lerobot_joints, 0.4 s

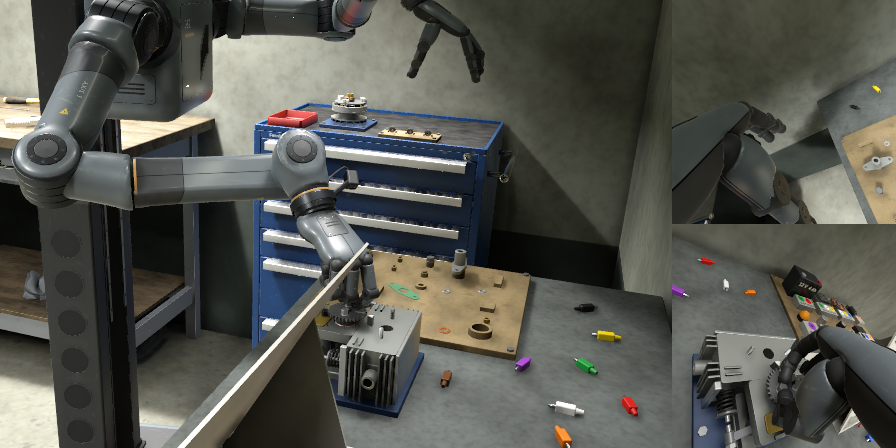R joints -13 53 -4 116 13 -79 77, 473 -484 88, 5 -1 -100, 60 -80 4, 0, tips 17 35 107, 25 56 109, 6 45 64, -14 43 57. L joints 80 39 -56 104 54 -96 73, 606 -12 363, 0 0 -100, -100 0 0, 96, tips 17 13 122, 29 -106 123, 6 -107 125, -18 -107 121. Torso joints 745. Base. Camera 524 -1417 522, -7 95 -32, 99 9 4
{"right_j1.pos": -12.8, "right_j2.pos": 53.1, "right_j3.pos": -3.8, "right_j4.pos": 116.4, "right_j5.pos": 12.7, "right_j6.pos": -78.5, "right_j7.pos": 76.8, "right_grip.pos": 0, "right_thumb_x.pos": 17.1, "right_thumb_y.pos": 35.1, "right_thumb_z.pos": 107.4, "right_index_x.pos": 24.8, "right_index_y.pos": 56.4, "right_index_z.pos": 108.9, "right_middle_x.pos": 5.6, "right_middle_y.pos": 45.4, "right_middle_z.pos": 63.9, "right_ring_x.pos": -13.5, "right_ring_y.pos": 42.8, "right_ring_z.pos": 56.9, "left_j1.pos": 80.0, "left_j2.pos": 38.6, "left_j3.pos": -56.1, "left_j4.pos": 103.6, "left_j5.pos": 54.2, "left_j6.pos": -95.6, "left_j7.pos": 73.3, "left_grip.pos": 100, "left_thumb_x.pos": 16.9, "left_thumb_y.pos": 12.6, "left_thumb_z.pos": 122.0, "left_index_x.pos": 29.1, "left_index_y.pos": -106.0, "left_index_z.pos": 123.5, "left_middle_x.pos": 5.6, "left_middle_y.pos": -106.9, "left_middle_z.pos": 124.6, "left_ring_x.pos": -18.0, "left_ring_y.pos": -107.0, "left_ring_z.pos": 121.0, "t1.pos": 745.3, "forward.pos": 0.0, "left.pos": 0.0, "turn_left.pos": 0.0}

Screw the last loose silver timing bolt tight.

{"right_j1.pos": -4.1, "right_j2.pos": 47.7, "right_j3.pos": -8.5, "right_j4.pos": 112.0, "right_j5.pos": 6.1, "right_j6.pos": -95.9, "right_j7.pos": 92.1, "right_grip.pos": 0, "right_thumb_x.pos": 16.8, "right_thumb_y.pos": 34.2, "right_thumb_z.pos": 107.0, "right_index_x.pos": 24.8, "right_index_y.pos": 57.5, "right_index_z.pos": 108.9, "right_middle_x.pos": 5.6, "right_middle_y.pos": 45.4, "right_middle_z.pos": 63.8, "right_ring_x.pos": -13.5, "right_ring_y.pos": 42.8, "right_ring_z.pos": 56.9, "left_j1.pos": 79.9, "left_j2.pos": 38.6, "left_j3.pos": -56.2, "left_j4.pos": 103.7, "left_j5.pos": 54.1, "left_j6.pos": -95.6, "left_j7.pos": 73.4, "left_grip.pos": 100, "left_thumb_x.pos": 16.9, "left_thumb_y.pos": 12.6, "left_thumb_z.pos": 122.0, "left_index_x.pos": 29.1, "left_index_y.pos": -106.0, "left_index_z.pos": 123.5, "left_middle_x.pos": 5.6, "left_middle_y.pos": -106.9, "left_middle_z.pos": 124.6, "left_ring_x.pos": -18.0, "left_ring_y.pos": -107.0, "left_ring_z.pos": 121.0, "t1.pos": 746.4, "forward.pos": -0.1, "left.pos": 0.0, "turn_left.pos": 0.0}
